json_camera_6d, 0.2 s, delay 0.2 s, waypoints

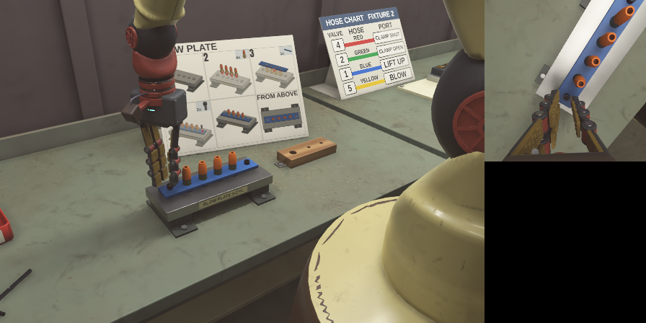R -152 27 834, 0 87 49, 93 18 -32, 19. Base. Camera 1392, 0 -87 -49
{"arm": {"position": [-0.152, 0.027, 0.834], "rotation": [0.364, -0.457, 0.812, 0.932, 0.181, -0.316], "gripper": 0.019}, "base": [0.000, 0.000, 0.000]}

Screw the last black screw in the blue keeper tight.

{"arm": {"position": [-0.152, 0.027, 0.833], "rotation": [-0.550, -0.410, 0.727, 0.835, -0.265, 0.482], "gripper": 0.019}, "base": [0.001, -0.001, 0.000]}
